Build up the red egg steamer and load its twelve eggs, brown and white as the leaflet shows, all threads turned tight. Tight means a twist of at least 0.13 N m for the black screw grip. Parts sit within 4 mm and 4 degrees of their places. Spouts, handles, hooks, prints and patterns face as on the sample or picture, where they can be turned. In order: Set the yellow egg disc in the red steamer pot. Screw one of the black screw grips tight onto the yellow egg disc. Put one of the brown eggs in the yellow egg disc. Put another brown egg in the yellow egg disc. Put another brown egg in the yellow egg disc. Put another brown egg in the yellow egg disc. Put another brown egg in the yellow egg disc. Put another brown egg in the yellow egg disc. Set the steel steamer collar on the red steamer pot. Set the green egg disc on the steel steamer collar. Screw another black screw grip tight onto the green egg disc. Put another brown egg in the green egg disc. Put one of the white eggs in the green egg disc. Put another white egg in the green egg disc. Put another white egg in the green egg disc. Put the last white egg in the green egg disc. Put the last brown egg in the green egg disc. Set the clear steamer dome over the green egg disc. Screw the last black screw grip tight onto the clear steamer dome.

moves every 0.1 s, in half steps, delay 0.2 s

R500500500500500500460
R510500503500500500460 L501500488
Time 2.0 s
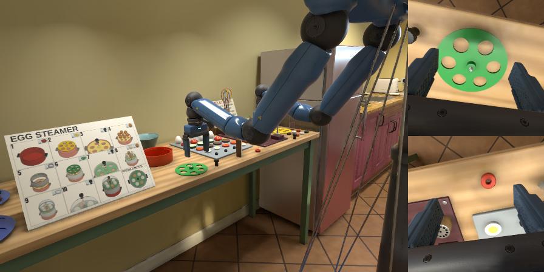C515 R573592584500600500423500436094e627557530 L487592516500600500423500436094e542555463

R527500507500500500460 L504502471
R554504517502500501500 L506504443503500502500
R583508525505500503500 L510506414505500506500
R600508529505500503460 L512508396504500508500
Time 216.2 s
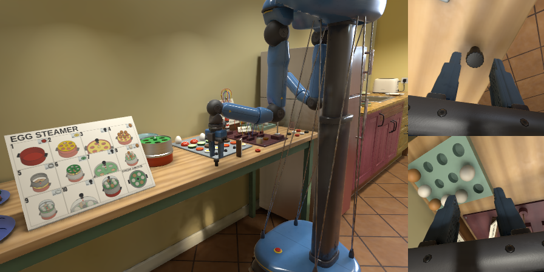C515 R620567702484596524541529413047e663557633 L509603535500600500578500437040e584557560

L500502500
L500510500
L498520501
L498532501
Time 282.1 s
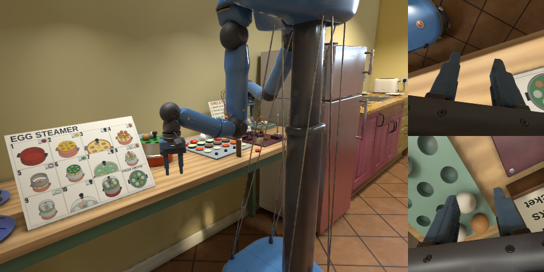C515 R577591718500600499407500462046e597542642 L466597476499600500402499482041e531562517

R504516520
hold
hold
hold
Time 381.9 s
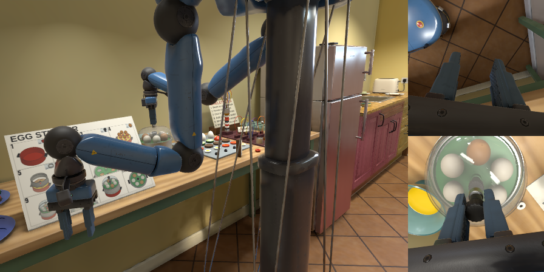C515 R433564560500600500502500400023e502528526 L419597385499600500401499484041e484562425

R504510499499608498500
R504510499499608498500
R503510497499608498500
R503510497499608498500
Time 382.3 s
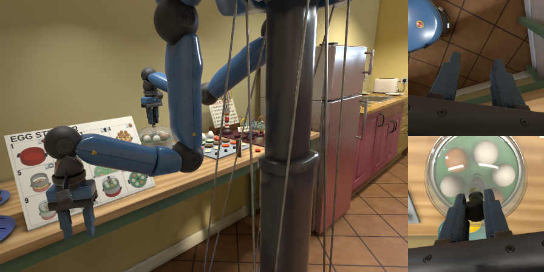C515 R433564560500600500436500423023e502527526 L419597385499600500401499484041e484562425

R503510497500608500500
R503510497500608500500
R502510499499608498500
R502510499500608500500
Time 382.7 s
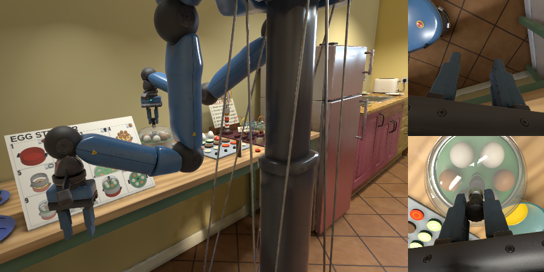C515 R433564560500600500400500505023e502527526 L419597385499600500401499484041e484562425

R502510499500608500500
R502510499499608498500
R502510499500608500500
R502510499500604500500
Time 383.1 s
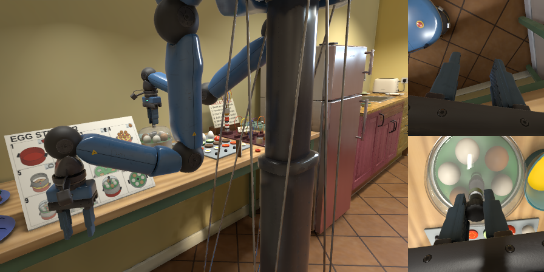C515 R433564560500600500436500577023e502527526 L419597385499600500401499484041e484562425

R502510499500594500500
R502508499500576500500
R500506500500544500500
R500502500500516500510
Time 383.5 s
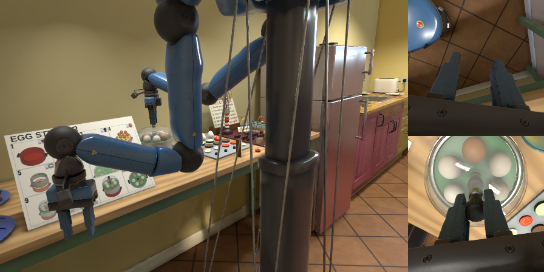C515 R433564560500600500508500600023e502527526 L419597385499600500401499484041e484562425

hold
hold
hold
hold
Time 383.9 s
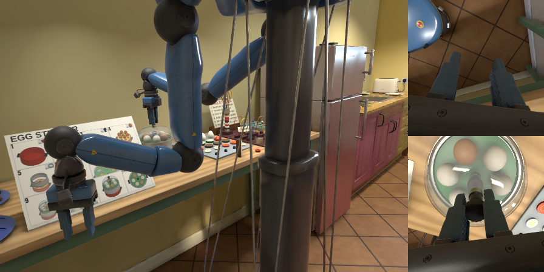C515 R433564560500600500528500596024e502528526 L419597385499600500401499484041e484562425

hold
R500498500500468500500
R500498500500434500500
R500500500500412500500
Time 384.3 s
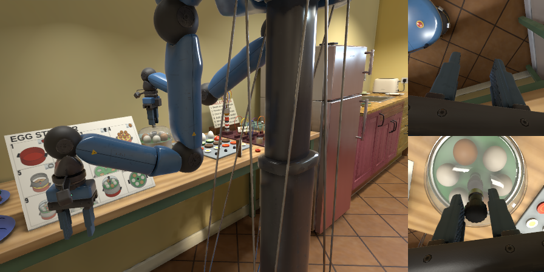C515 R433564560500600500524500597033e502528526 L419597385499600500401499484041e484562425

R500500500500400500500
R500500500500396500500
R500500500500394500500
R500500500500394500500
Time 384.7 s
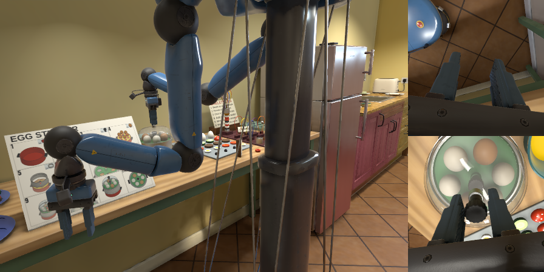C515 R433564560500600500456500590033e502528526 L419597385499600500401499484041e484562425

R500498500500394500500
R500498500500394500500
R500500500500392500500
R500500500500392500500
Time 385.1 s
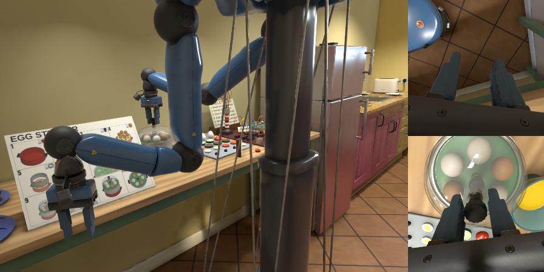C515 R433564560500600500404500529033e502528526 L419597385499600500401499484041e484562425

R502500499499394498500
R502500499500394500500
R500500500500394500500
R500500500500394500500
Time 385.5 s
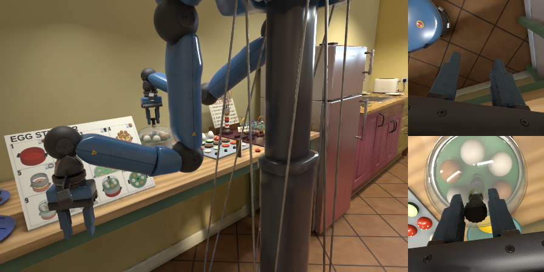C515 R433564560500600500409500459033e502527526 L419597385499600500401499484041e484562425

R500498500500394500500
R501500502500394500500
R500500500500392500500
R500500500500394500500
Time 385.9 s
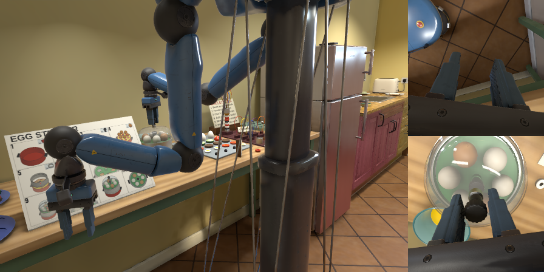C515 R433564560500600500478500402033e502527526 L419597385499600500401499484041e484562425

R500498500500394500500
R500498500500394500500
R500500500500394500500
R500500500500392500500
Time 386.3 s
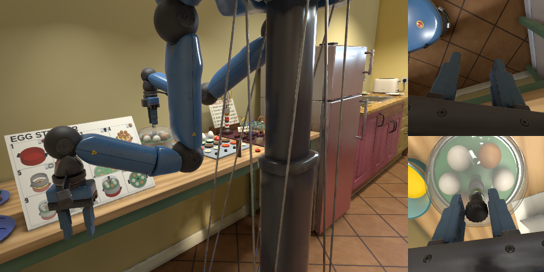C515 R433564560500600500557500418033e502527526 L419597385499600500401499484041e484562425

R500500500500392500500
R502500499500394500500
R502500499500394500500
R500500500500394500500
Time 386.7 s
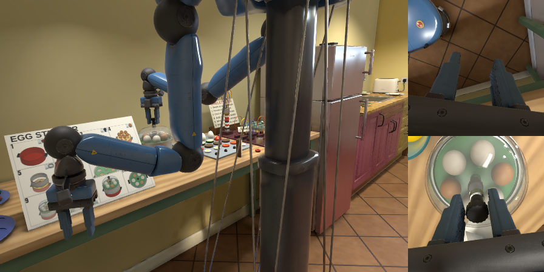C515 R433564560500600500599500486033e501527526 L419597385499600500401499484041e484562425

R500500500500396500500
R500498500500408500500
R500498500498426501467
R500500500498456501500
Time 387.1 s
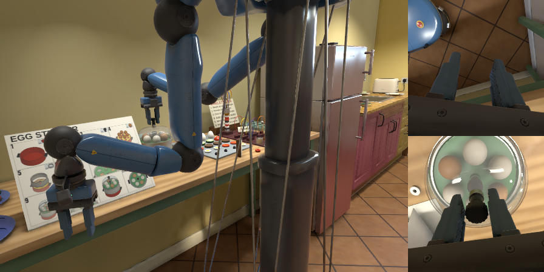C515 R433564560500600500579500561033e501527526 L419597385499600500401499484041e484562425

hold
hold
hold
R502504499
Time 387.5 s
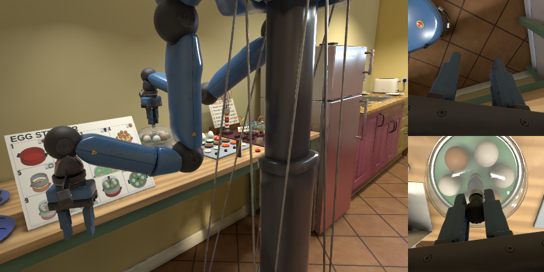C515 R433564560500600499560501580023e502527526 L419597385499600500401499484041e484562425

R502508499
hold
hold
R502508499502532499500
R502508499502566499500
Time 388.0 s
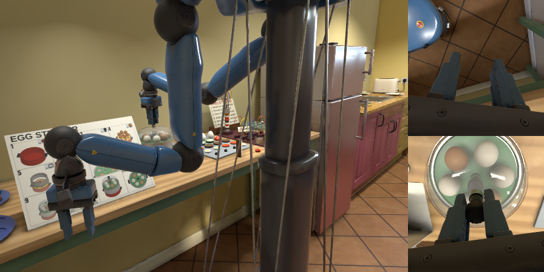C515 R433564560500600500560501580023e501527526 L419597385499600500401499484041e484562425

R502508499500588500500
R502508499500600500500
R502508499500606497500
R502508499500608497500
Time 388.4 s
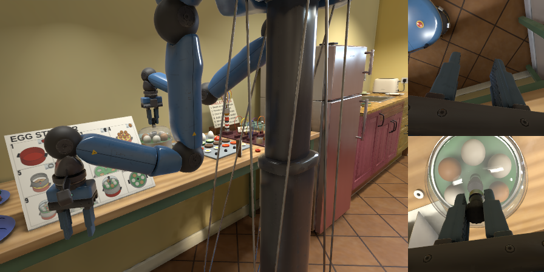C515 R433564560499600500588501548023e502527526 L419597385499600500401499484041e484562425

R502508499500608500500
R500508497499608498500
R500508497499608498500
R499508498499608498500
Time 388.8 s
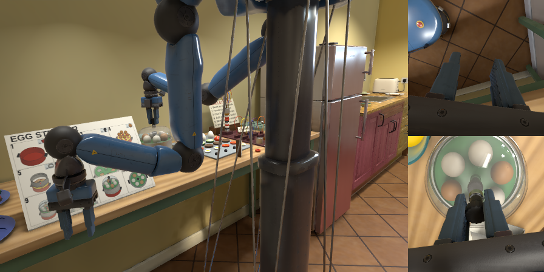C515 R433564560499600500592501460023e502528526 L419597385499600500401499484041e484562425

R499508498499608498500
R499510498499608498500
R500508500499608498500
R500510500499608498500
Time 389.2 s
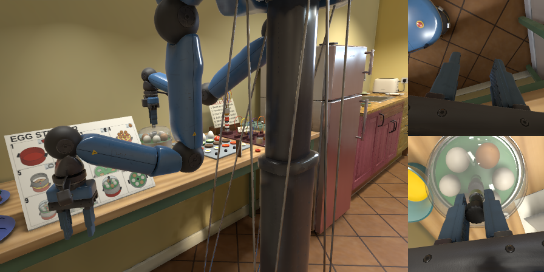C515 R433564560500600500542501409023e502528526 L419597385499600500401499484041e484562425

R498510501499610498500
R498510501499610498500
R498510501498608501500
R498510501498608501500
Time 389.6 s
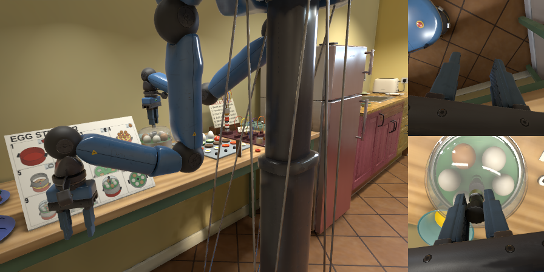C515 R433564560500600500453500412023e502528526 L419597385499600500401499484041e484562425

R498510501499608498500
R500510503498608501500
R500510503498608501500
R500510503500608500500
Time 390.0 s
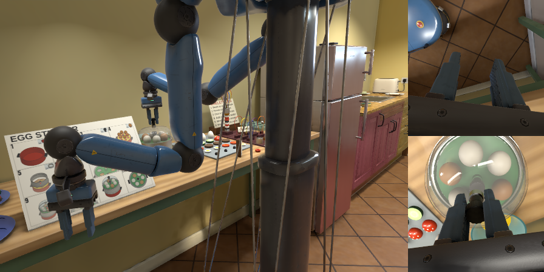C515 R433565560500600500403500474023e501527525 L419597385499600500401499484041e484562425

R500510503500608500500
R501510502498608501500
R503510503500608500500
R503510503500610500500
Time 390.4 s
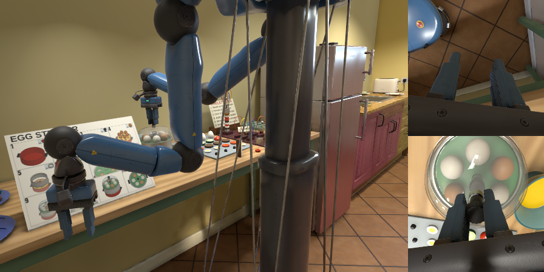C515 R433565560500600500415500553023e501527526 L419597385499600500401499484041e484562425

R503510503500610500500
R503510503500606500500
R503510500500594500500
R503508500500576500500
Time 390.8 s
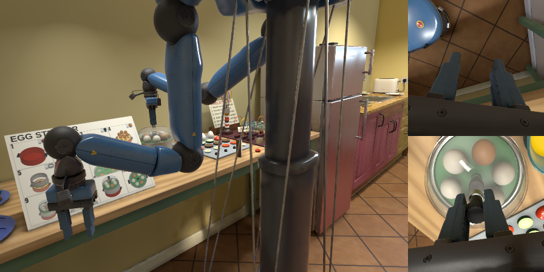C515 R433565560500600500482500598023e501527526 L419597385499600500401499484041e484562425

R503506500500544500500
R503502500500516500510
hold
hold
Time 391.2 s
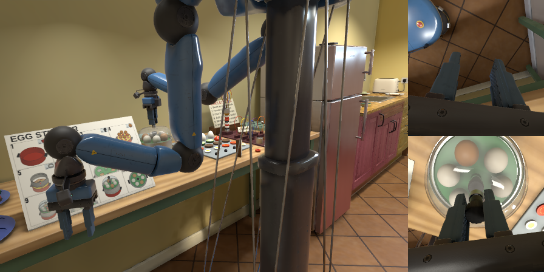C515 R433565560500600500526500597023e502527526 L419597385499600500401499484041e484562425

hold
hold
R498498501
hold
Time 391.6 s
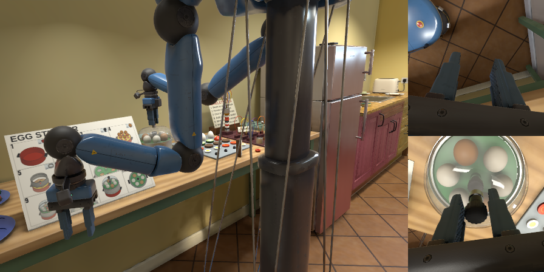C515 R433565560500600499527501596033e502528526 L419597385499600500401499484041e484562425

hold
hold
R502500499500468500500
R502500499500434500500
R500500500500412500500
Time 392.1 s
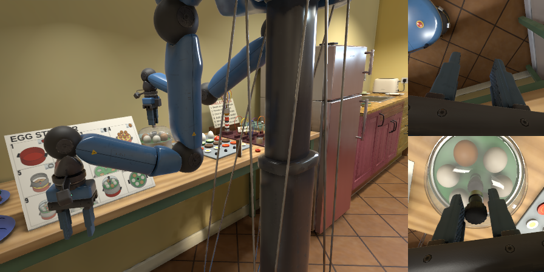C515 R433565560500600500527500596033e502527526 L419597385499600500401499484041e484562425

R500500500500398500500
R500500500500392500500
R500500500500392500500
R500498500500392500500
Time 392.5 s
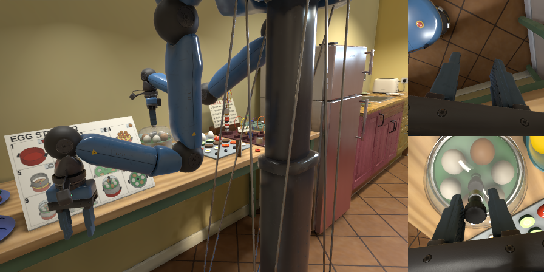C515 R433565560500600500465500594033e502527526 L419597385499600500401499484041e484562425

R500498500500392500500
R502500499498392501500
R502500499498392501500
R501500502500392500500
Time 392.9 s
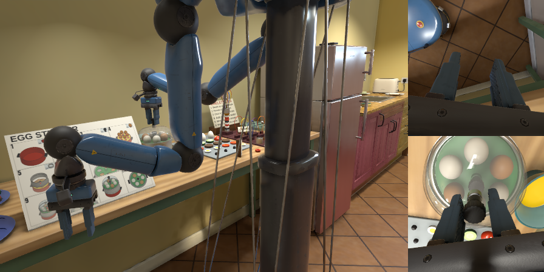C515 R433565560500600500411500546033e501527526 L419597385499600500401499484041e484562425

R500500500500390500500
R500500500500390500500
R500500500500392500500
R502498499500392500500
